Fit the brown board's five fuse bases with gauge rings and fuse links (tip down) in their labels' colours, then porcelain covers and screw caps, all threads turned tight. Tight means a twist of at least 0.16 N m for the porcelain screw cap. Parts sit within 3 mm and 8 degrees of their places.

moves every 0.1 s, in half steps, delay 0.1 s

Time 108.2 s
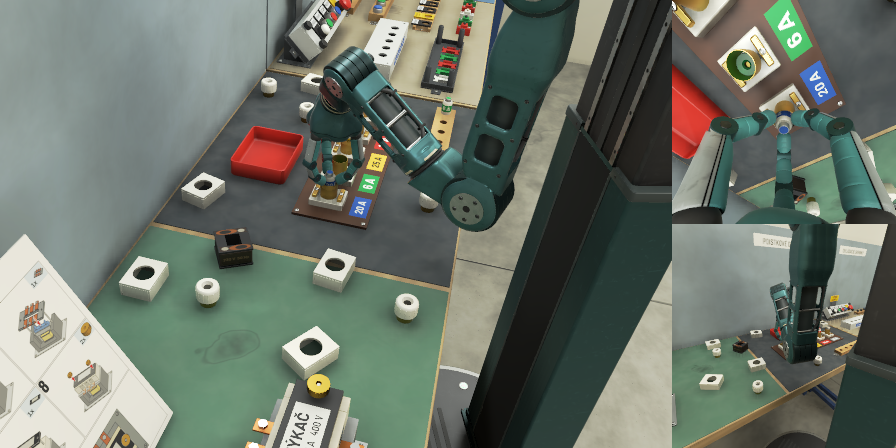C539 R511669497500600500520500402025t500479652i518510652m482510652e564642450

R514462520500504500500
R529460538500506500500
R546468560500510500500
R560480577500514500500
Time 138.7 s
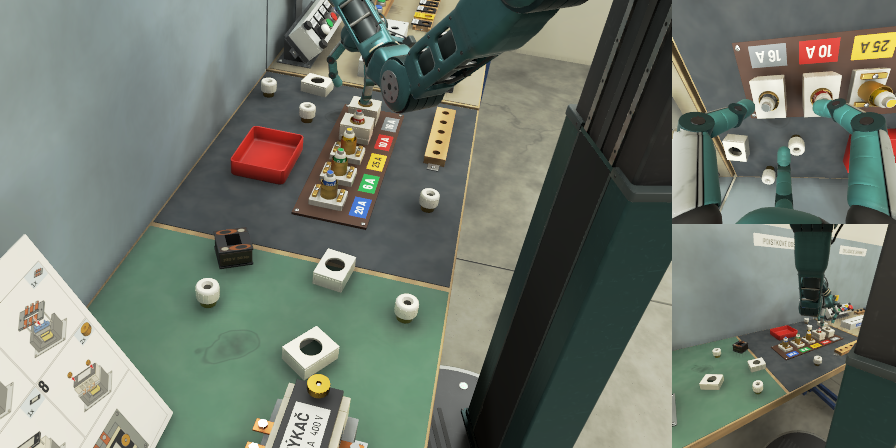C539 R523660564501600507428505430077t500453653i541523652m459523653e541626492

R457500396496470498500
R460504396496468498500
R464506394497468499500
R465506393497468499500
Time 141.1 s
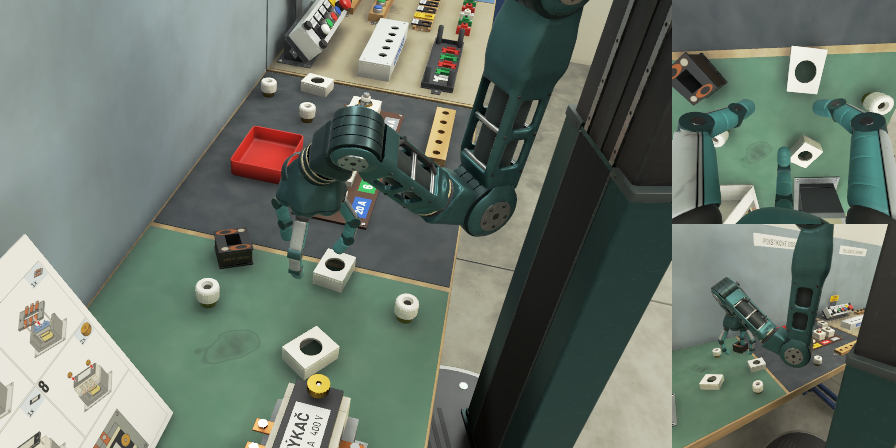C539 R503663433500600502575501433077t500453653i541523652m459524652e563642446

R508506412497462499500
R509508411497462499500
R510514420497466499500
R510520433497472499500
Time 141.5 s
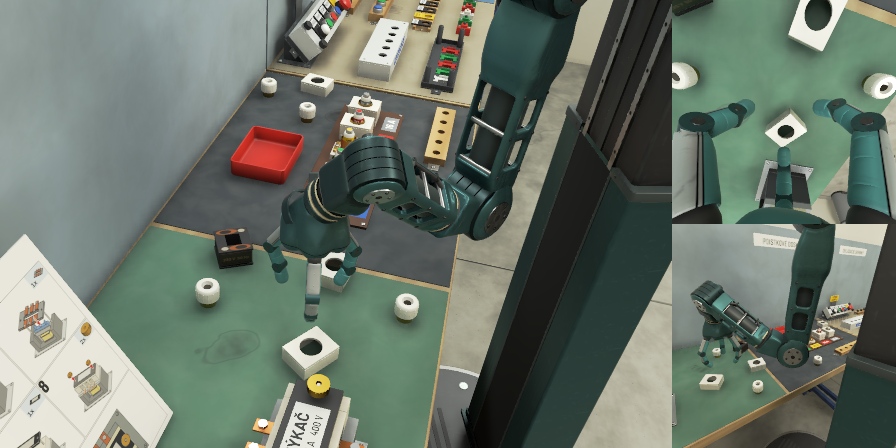C539 R505665413500600501590500457077t500453653i541523652m459524652e561642443

R505522455497482499500
R502522479497490499500
R501518494
hold
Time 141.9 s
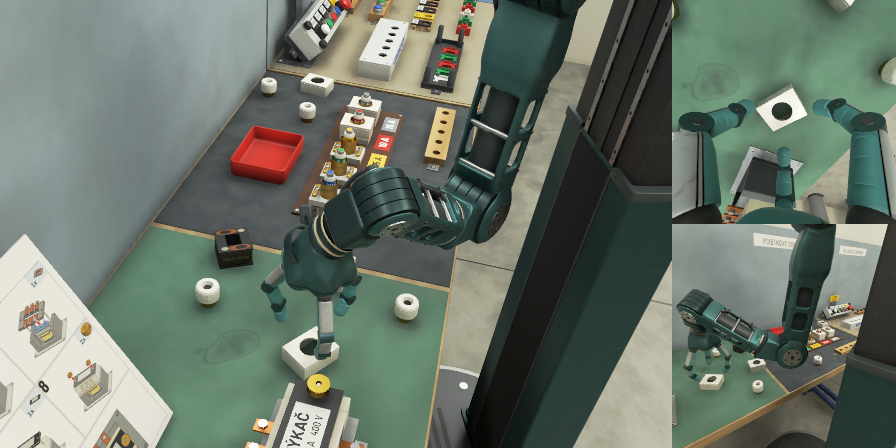C539 R506670405501600500595499469077t500453653i541523652m459524652e562642443

hold
R500500500
hold
R498508501
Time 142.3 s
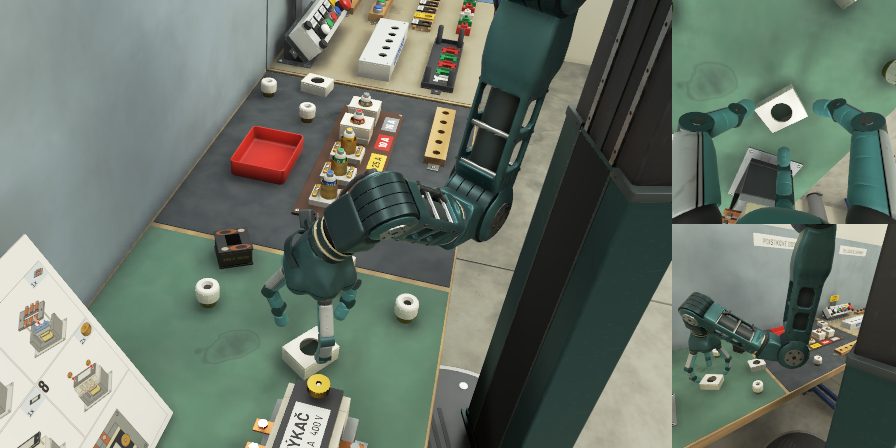C539 R506670405501600500595499469077t500453653i541523652m459524652e562642443

R498522501501500502500
R498534501
R500538500
R500534500
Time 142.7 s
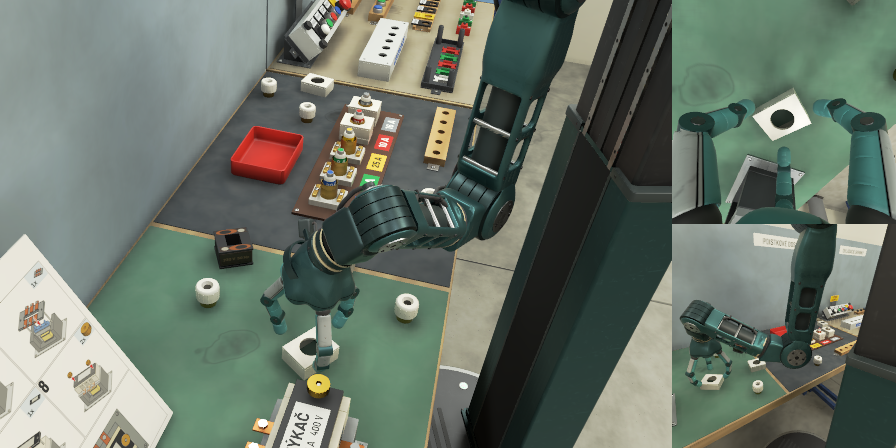C539 R506677405500600500595500469077t500453653i541523652m459524652e564642445

R500524500
R501512502
hold
R500500500
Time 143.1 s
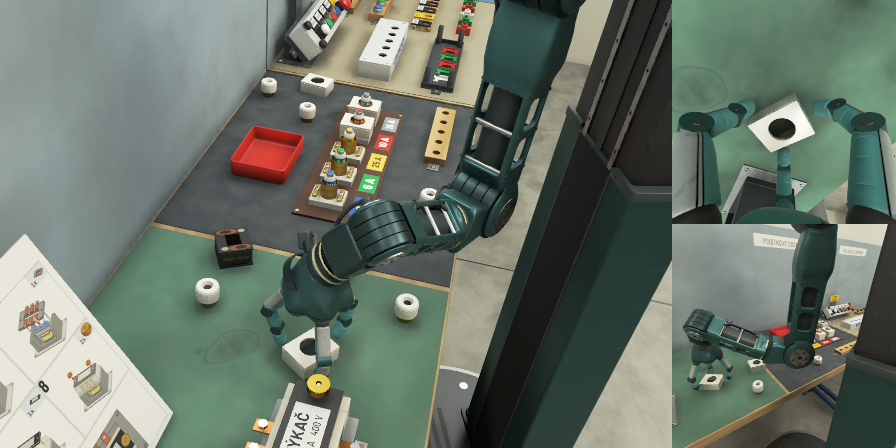C539 R506680405500600500595500469077t500453653i541523652m459524652e565642446

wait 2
Rt500506500i495497500m505497500
Rt500512500i490494500m510494500
Rt500513500i490494500m510494500
Rt500502500i498499500m502499500
Rt500505498i494496498m506496498
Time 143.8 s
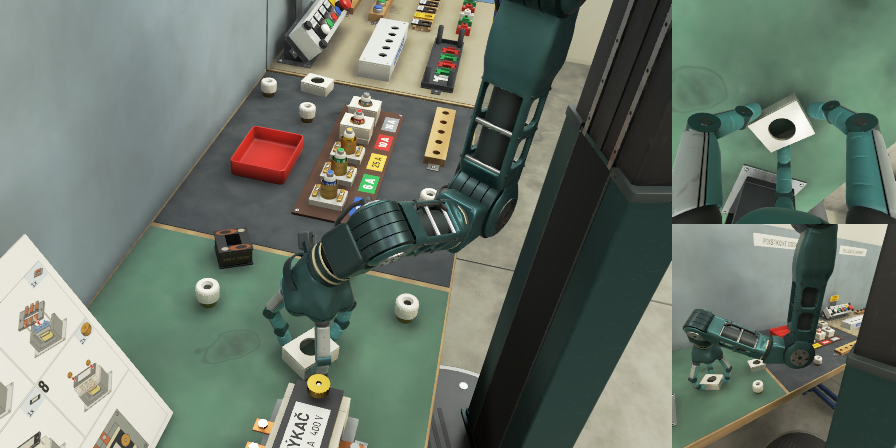C539 R506680405500600500595500469058t500464653i532519653m467519653e565642446

Rt500509497i490494497m511494497
Rt500513496i485491495m516491495
hold
R501492504500502500500i488493496
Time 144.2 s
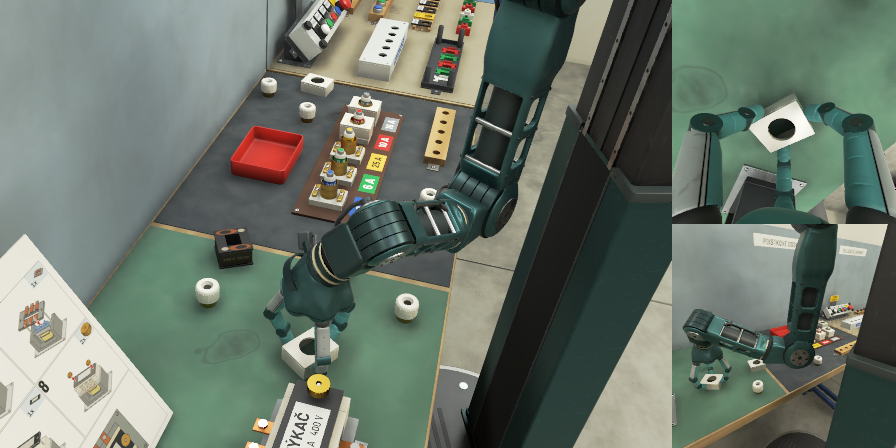C539 R506680405500600500595500469054t500465652i530517652m469518652e565642446

R501480509500504500500
R502468530498510501500
R504462565500520500500
R509464594500528500500
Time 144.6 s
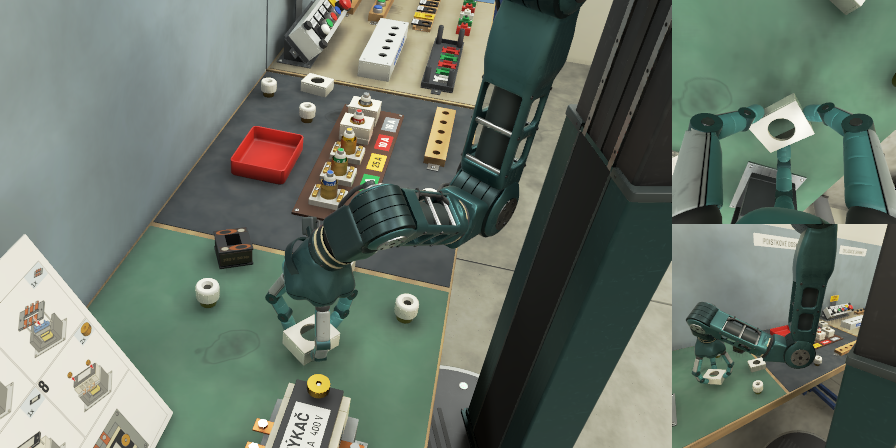C539 R506674413500600500592500461054t500465652i530517652m469518652e566642448

R509468605500532500500
R509470608500532500500
R509472608503532501500
R507476609503532501500
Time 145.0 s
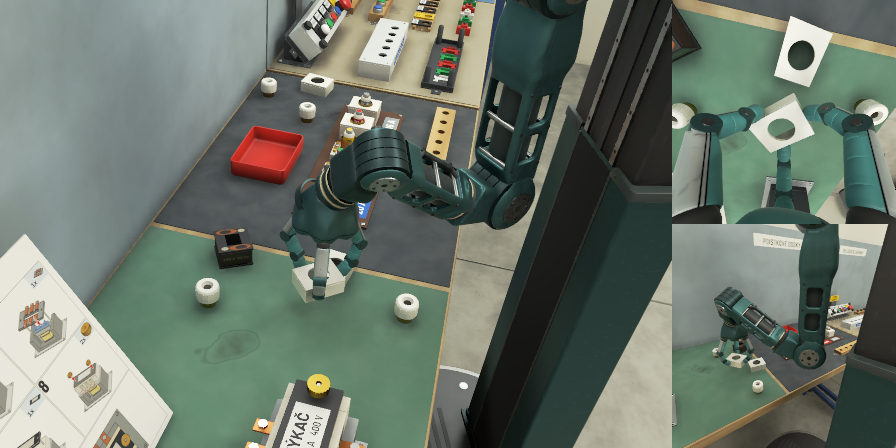C539 R508667436499600499580500440054t500465652i530517652m469518652e574642452

R507478609502534499500
R507476609502534499500
R507476609503534501500
R507478609503534501500
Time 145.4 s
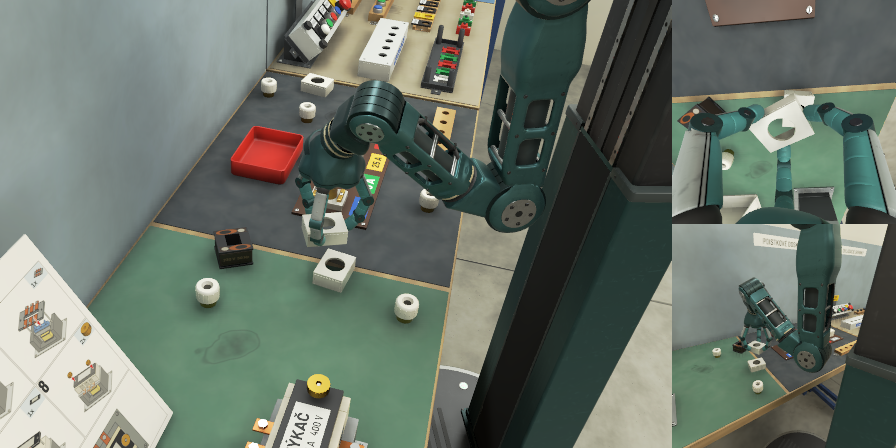C539 R510662460499600499562500422054t500465652i530517652m469518652e575642449

R507480609502532499500
R508482611502532499500
R505484610503532501500
R504490601503530501500
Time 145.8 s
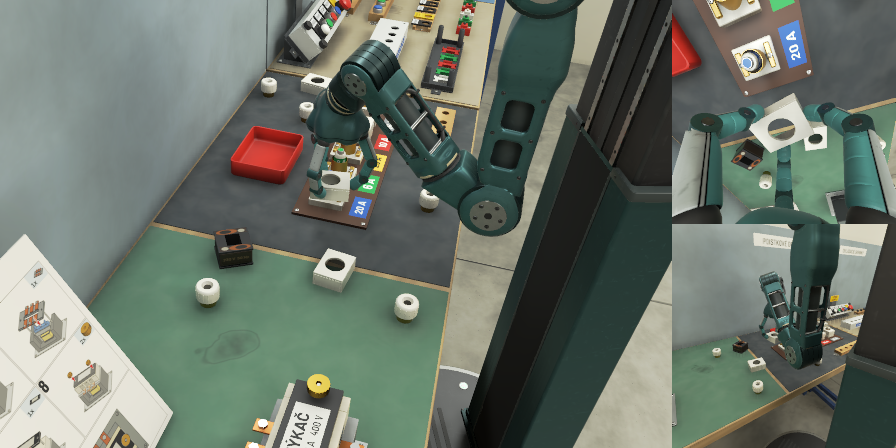C539 R512658483499600499541500409054t500465652i530517652m469518652e567642448

R506498586502526499500
R503506561502518499500
R500514532502510499500
R500514510
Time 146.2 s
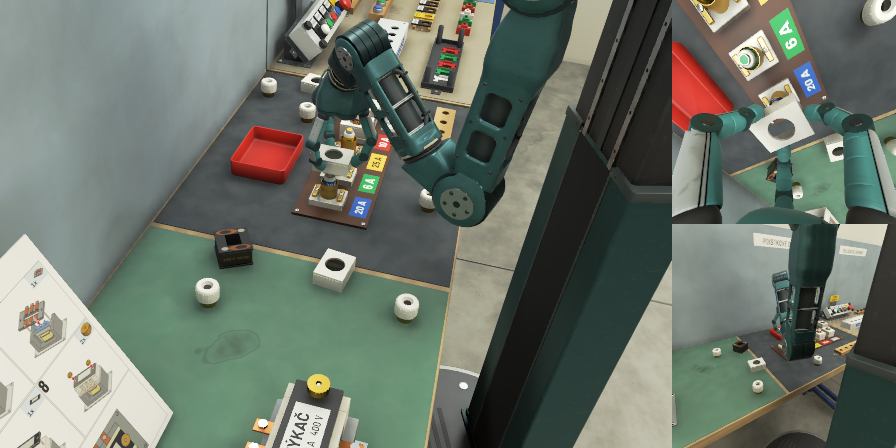C539 R513660497500600499528499404054t500465652i530517652m469518652e561642452

R500508500
hold
Rt500511497m513491495
Rm513491495
Rm513491495
Rm513491496
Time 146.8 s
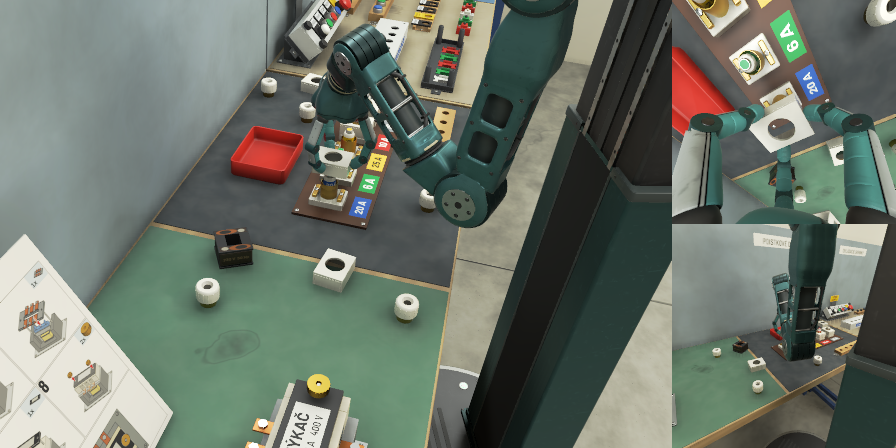C539 R513661497500600500527500404053t500465652i530517652m469518652e562642451

Rm513491496
Rm513491496
Rm513491495
Rm513490495
Rm513490495
R498506501m513490496
R497520502m513490496
R497536502m513490495
R498546501501498502500m513490495
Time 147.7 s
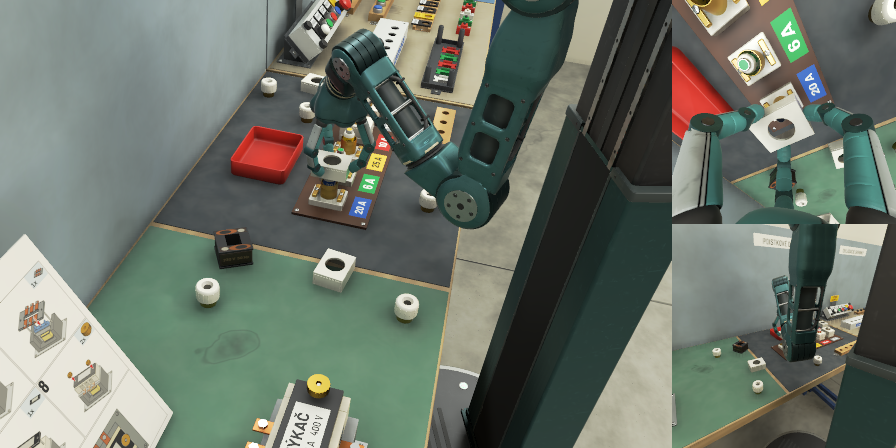C539 R512665497500600500528500404054t500465652i530517652m469518652e564642450

R500548500m513490495
R500542500m513490495
R500530500m513490495
R500518500m513490495
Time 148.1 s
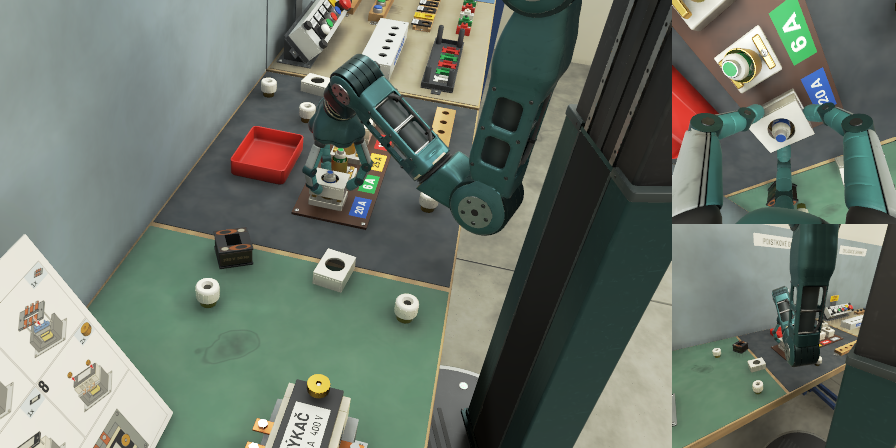C539 R512674497500600500528500404053t500465652i530517652m469518652e568642448

R500508500m513490495
Rm513490495
R500500500m513490495
Rm513490495
Rm513490495
R500500500t500506499i494496498m507495498
Rt500501500i499500500m501500500
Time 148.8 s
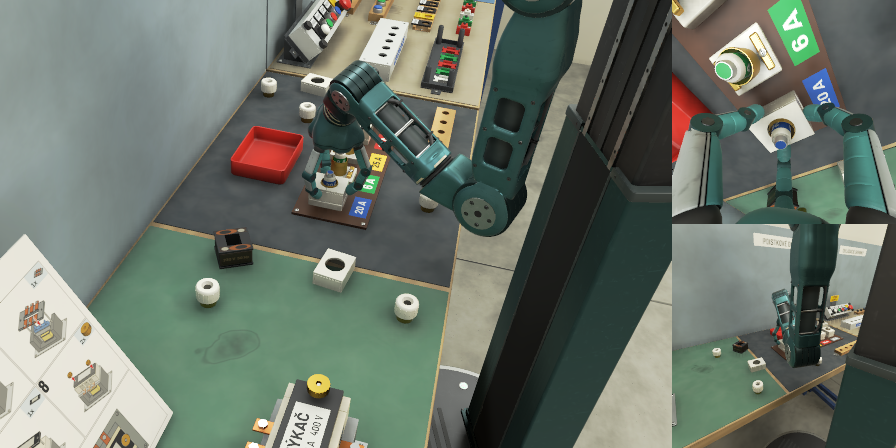C539 R512675497499600500528500404054t500465652i530517652m469518652e569642447

Rt500499500i501500500m499500500
Rt500498500i502501500m499501500
Rt500498500i502501500m499501500
R500498500t500498500i502501500m498501500
R500490500t500492500i508504500m492504500
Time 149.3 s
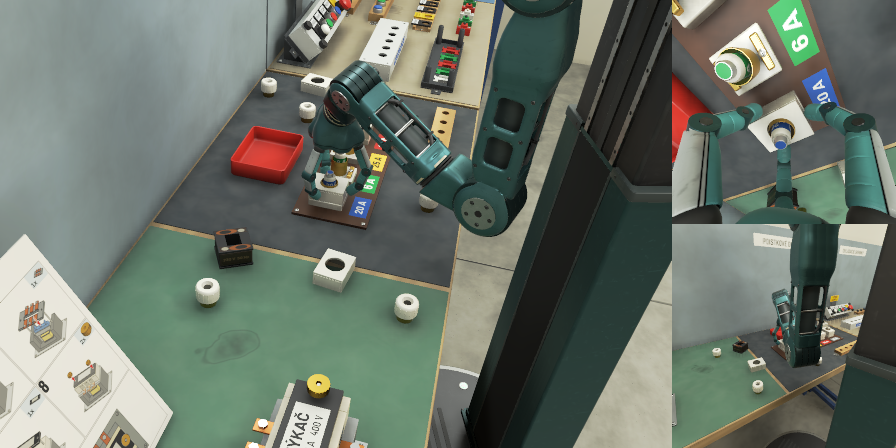C539 R512675497499600500528500404059t500462652i532518652m466519652e569642447

R500478500t500491500i508505500
R497464492500496500500
R494448477500490500500i504502501
R491450458500480500500
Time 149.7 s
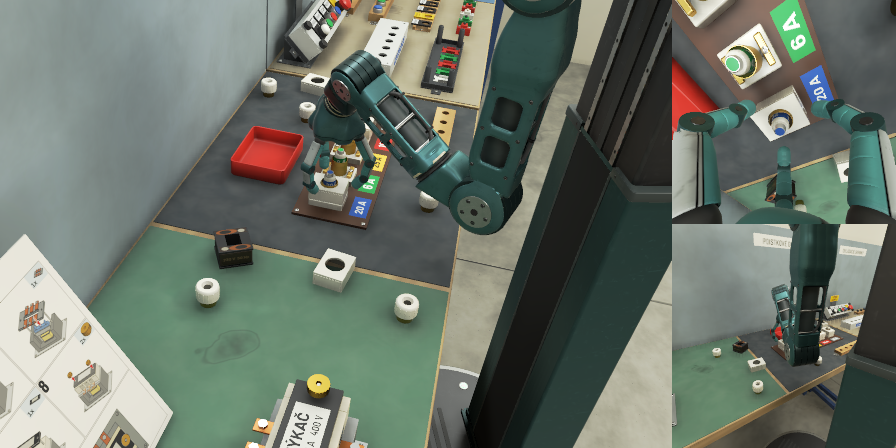C539 R511667495499600500532501405076t500453652i540523652m460523652e567642448

R490466439499470498500
R487480429499466498500
R489490427500464500500
R490496429498464501500
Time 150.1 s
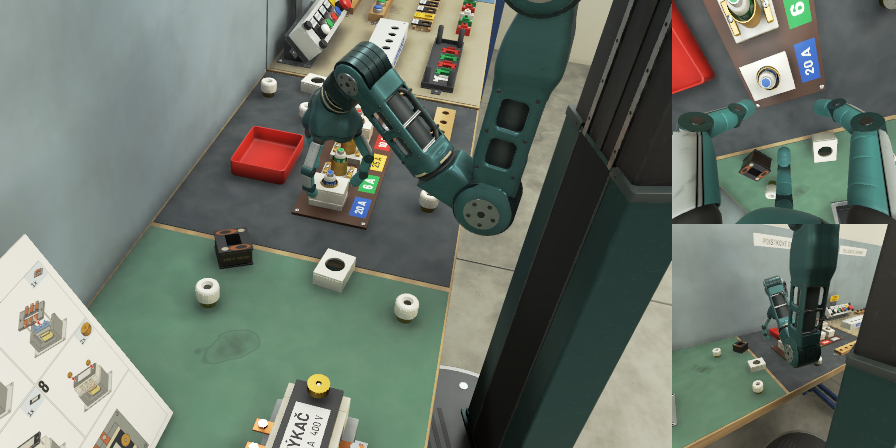C539 R509662481500600501554501416077t500453652i541523653m459523652e570642447

R491500431497464499500
R491502431497464499500
R494502431498464501500
R496502430500464500500
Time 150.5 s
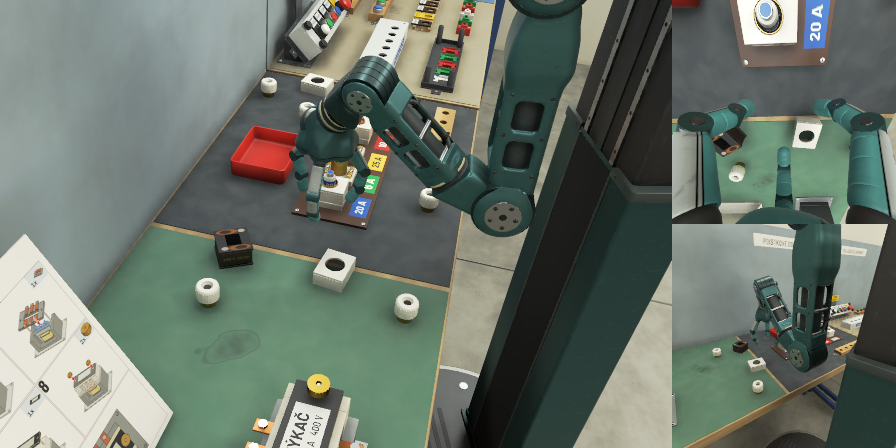C539 R507662465500600500575500434077t500453652i541523653m459523652e575642447

R497502432500464500500
R498502433498464501500
R498502433497464499500
R500502432497464499500
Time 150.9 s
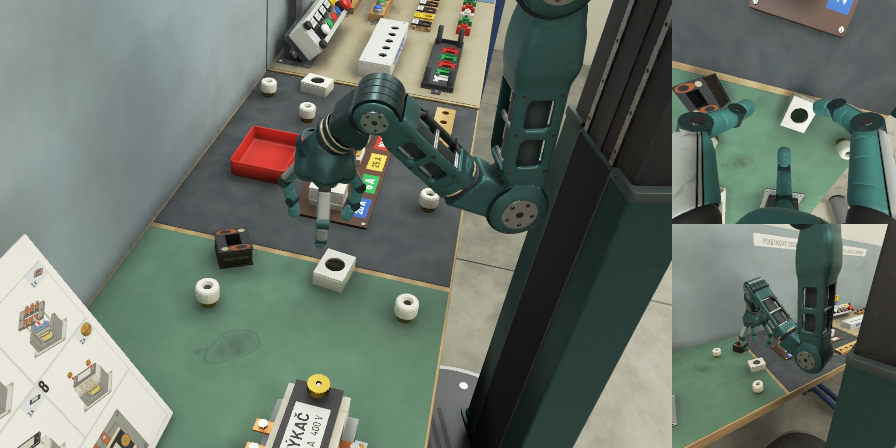C539 R507663450500600501590500457077t500453652i541523653m459523652e577642450

R500502432498464501500
R502502433500464500500
R504502432499464498500
R504502432497464499500
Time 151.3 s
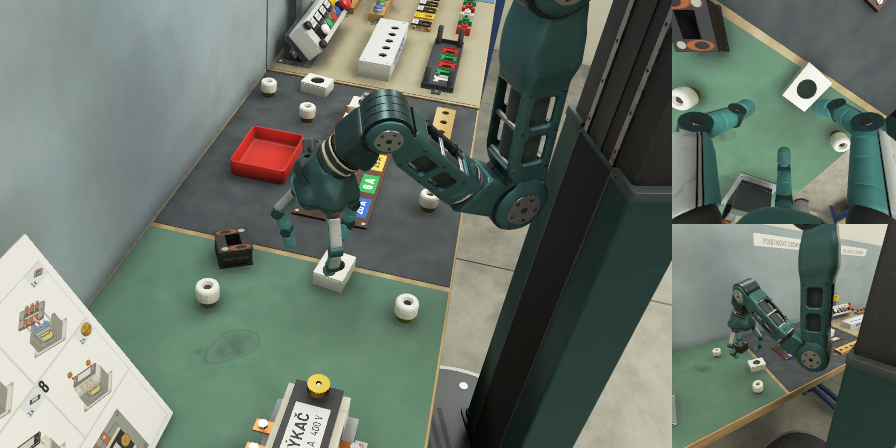C539 R507663435500600501599500483077t500453652i541523653m459523652e576642452

R507502432497464499500
R507502432500464500500
R508502431498464501500
R510502430497464499500
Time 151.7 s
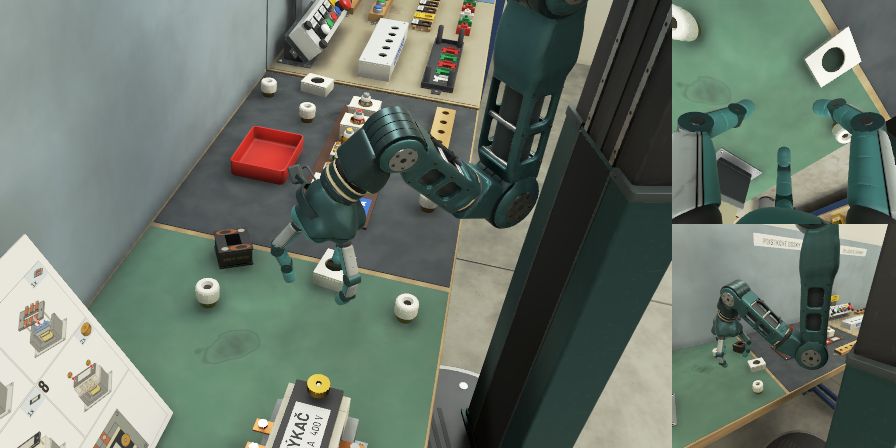C539 R509663420499600501599500511077t500453652i541523653m459523652e573642452

R512504429499464498500
R512506429499466498500
R513508430497466499500
R512512436498468501500
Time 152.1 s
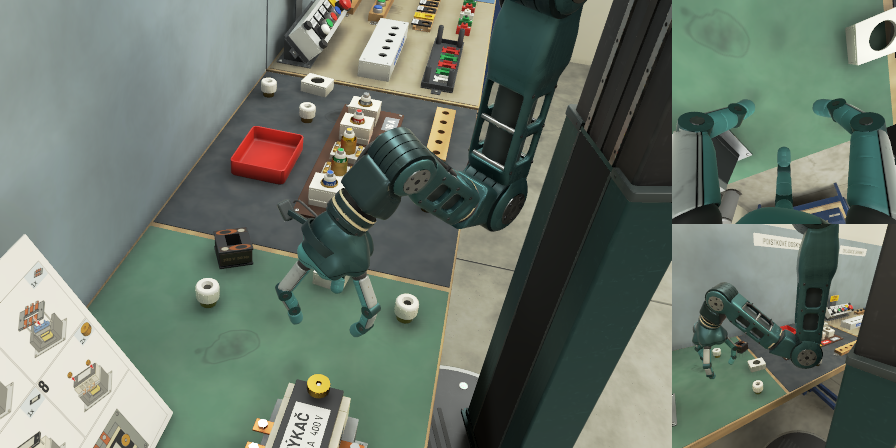C539 R511665404500600500593500537077t500453652i541523653m459523652e568642450

R513518448500474500500
R509522464499482498500
R503522483
R502516496
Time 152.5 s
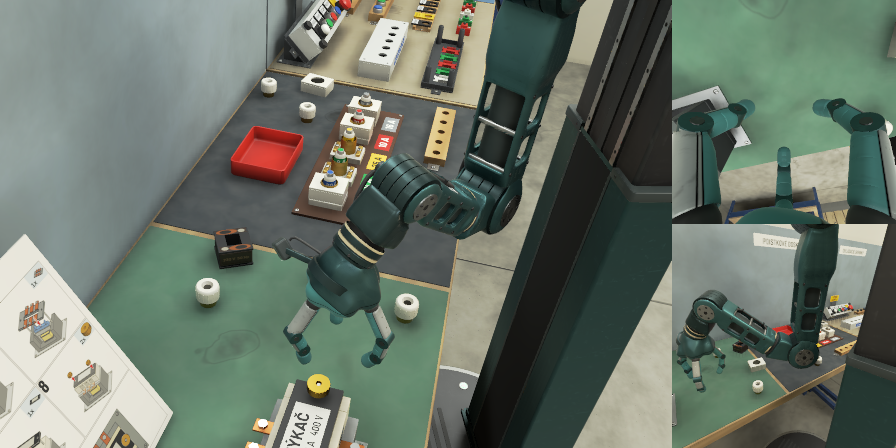C539 R513669396500600500587500550077t500453652i541523653m459523652e567642449

R501508502498500501500
hold
hold
hold
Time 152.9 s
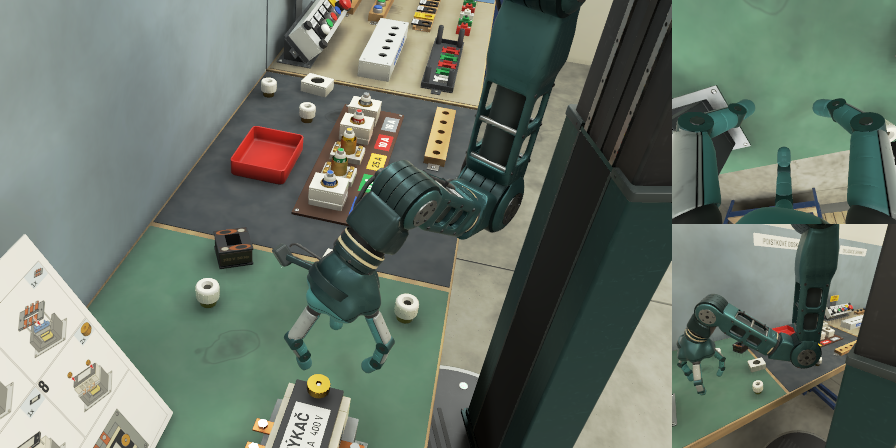C539 R513670396500600500587500550077t500453652i541523653m459523652e568642449

B497500499
B489500496
B477500492
B466500488
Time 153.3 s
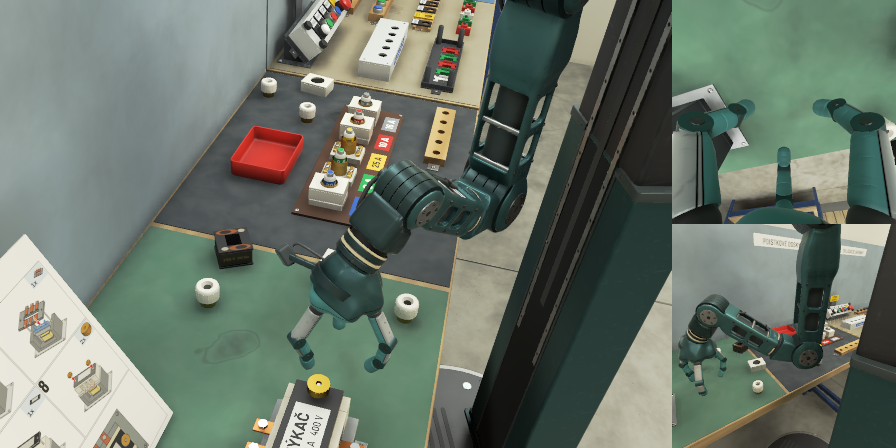C539 R517671398500600500587500549077t500453652i541523653m459523652e573642450

R507496500 B455501485
B447501482
B441501481
B438501479
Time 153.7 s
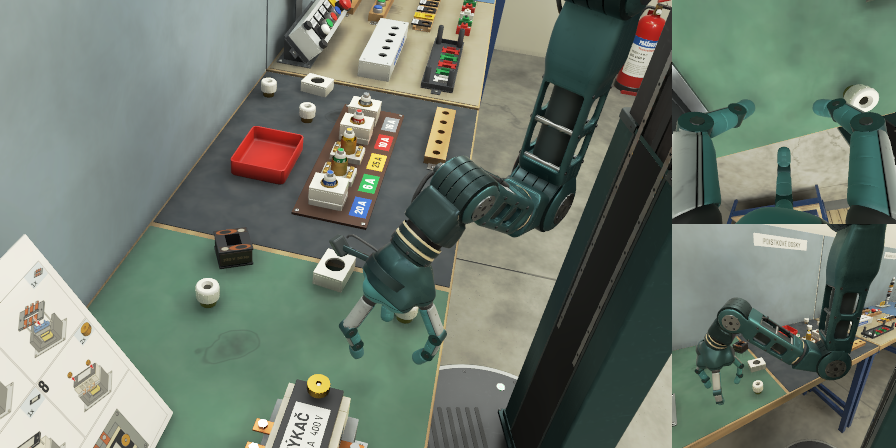C539 R537670403500600500590500544077t500453652i541523653m459523652e595642452

R500500500 B436501478
B437501478
B440501479
B445501481
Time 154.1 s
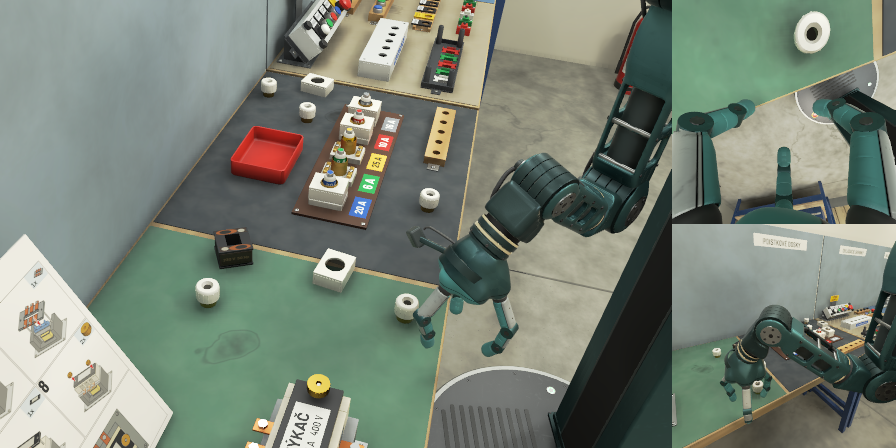C539 R562670408500600500592500538077t500453652i541523653m459523652e623642453

B452501484
B462501487
B473500492
B484500496
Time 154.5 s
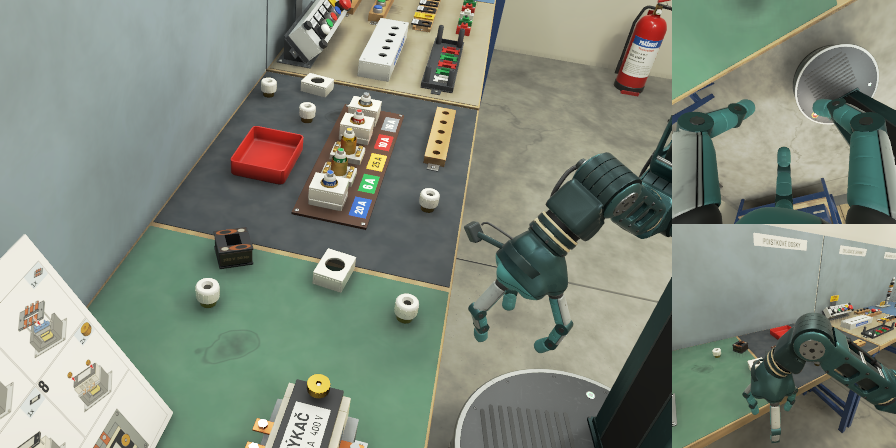C539 R578670410499600500594501535077t500453652i541523653m459523652e640642453

B496500496
B505500489
B512500476
B518500461
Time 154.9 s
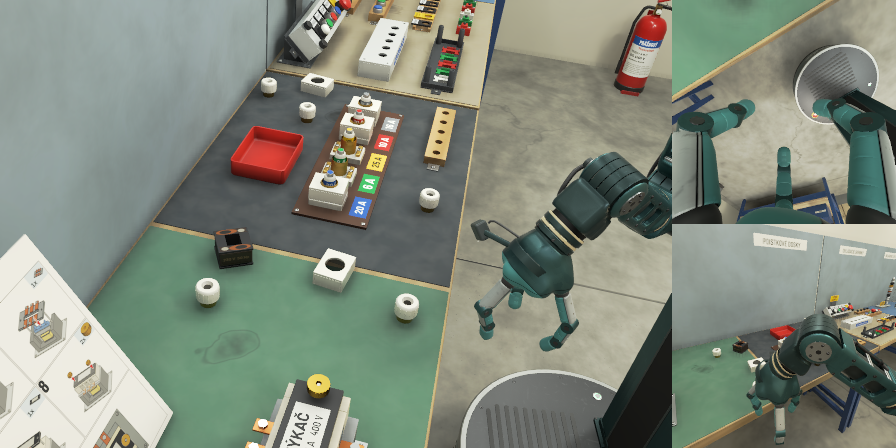C539 R575670413500600500595500531077t500453652i541523653m459523652e639642454

B524499448
B528499438
R497500502 B531498432
B533498428
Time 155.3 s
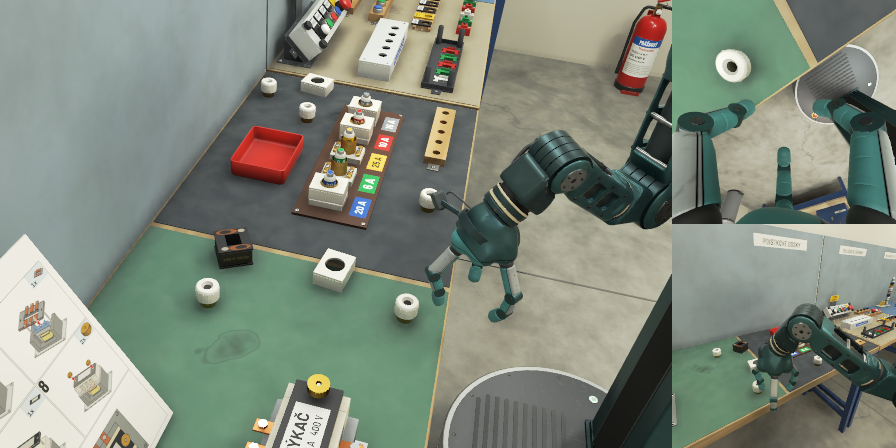C539 R558670431500600500599500514077t500453652i541523653m459523652e629642459

R499500503 B533498427
B533498428
B531498432
B528498440
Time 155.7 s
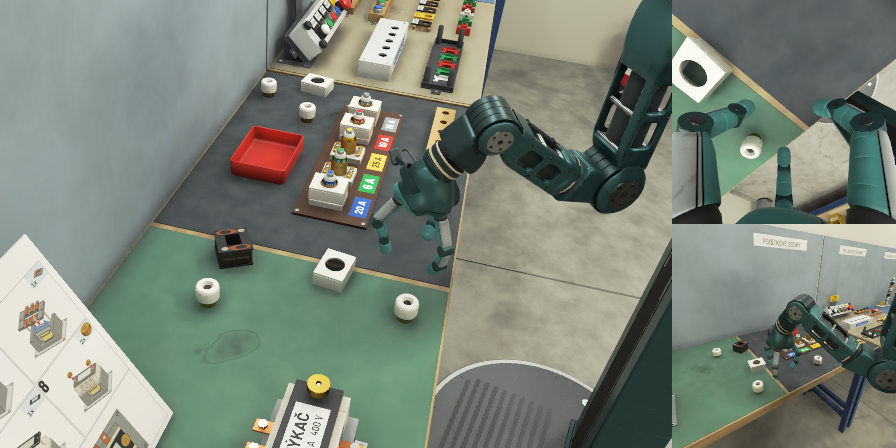C539 R542670456500600500600500492077t500453652i541523653m459523652e617642469

B523499450
B518499463
B511499476
R502498496 B505500490
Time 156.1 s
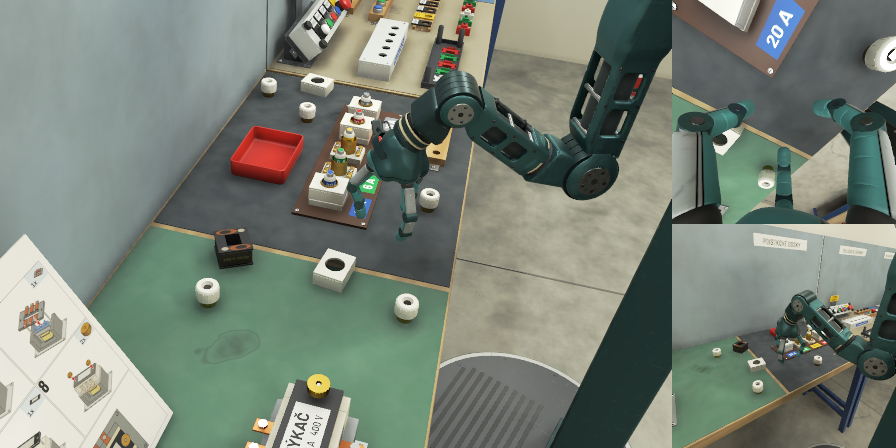C539 R535670472500600500598500480077t500453652i541523653m459523652e612642475

hold
R502500496
hold
hold
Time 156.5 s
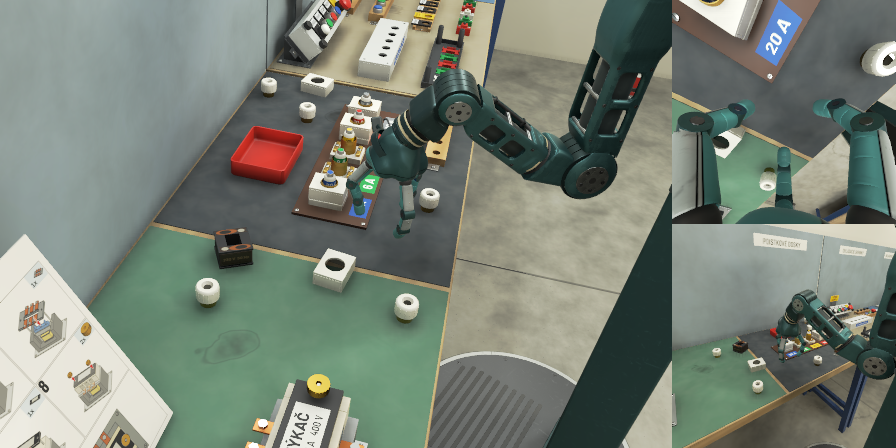C539 R536670471500600500598500480077t500453652i541523653m459523652e612642475

R498500501
hold
hold
R494488492500498500500
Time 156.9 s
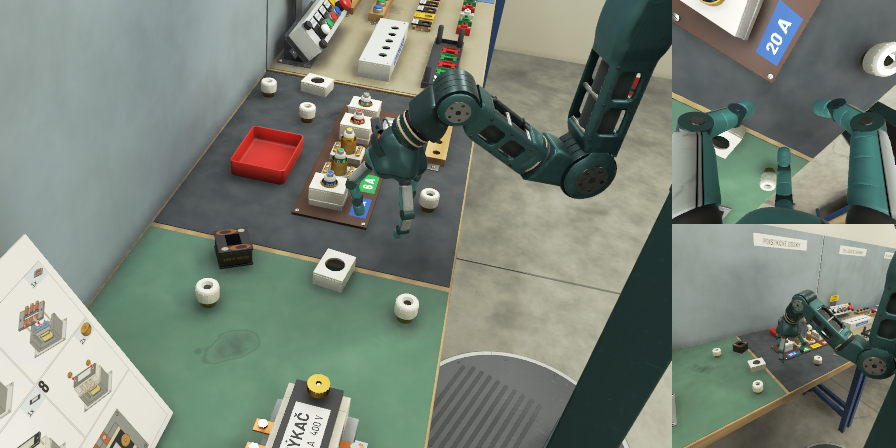C539 R536670471500600500598500480077t500453652i541523653m459523652e612642475

R483478482500496500500
R461476461500490500500
R444482439500482500500
R433490427500478500500
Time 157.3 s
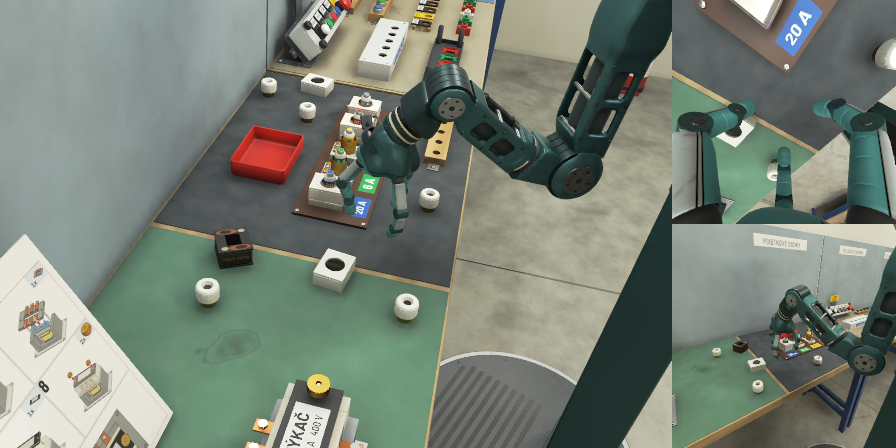C539 R528666463500600500599500488077t500453652i541523653m459523652e601642473

R432498426500480500500
R444508436500484500500
R458518453500486500500
R479522476
